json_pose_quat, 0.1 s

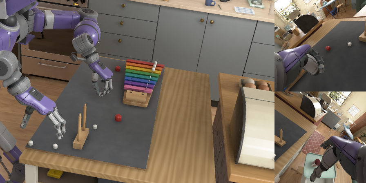R 388 -433 1097, 0 0 -100, 100 0 0, 96, tips 15 -12 123, 21 106 124, 4 106 125, -13 107 122. L 457 80 960, 0 0 -100, -98 21 0, 8, tips 16 -34 124, 24 -57 126, 6 -57 125, -10 -42 56. Base. Camera 723 -1346 1767, -7 88 -48, 98 14 12
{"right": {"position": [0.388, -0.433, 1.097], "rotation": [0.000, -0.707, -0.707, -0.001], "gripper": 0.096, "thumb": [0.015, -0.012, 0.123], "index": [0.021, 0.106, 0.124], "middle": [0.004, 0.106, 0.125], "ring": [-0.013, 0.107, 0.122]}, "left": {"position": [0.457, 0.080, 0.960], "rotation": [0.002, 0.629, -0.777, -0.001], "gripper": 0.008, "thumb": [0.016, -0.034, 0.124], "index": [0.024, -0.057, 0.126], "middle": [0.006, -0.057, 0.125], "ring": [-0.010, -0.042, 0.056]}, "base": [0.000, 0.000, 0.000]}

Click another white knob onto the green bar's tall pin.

{"right": {"position": [0.388, -0.434, 1.097], "rotation": [0.000, -0.707, -0.707, 0.000]}, "left": {"position": [0.484, 0.126, 0.962], "rotation": [0.001, 0.630, -0.777, -0.001], "gripper": 0.000, "thumb": [0.016, -0.046, 0.120], "index": [0.022, -0.050, 0.123], "middle": [0.006, -0.051, 0.122], "ring": [-0.010, -0.041, 0.057]}}
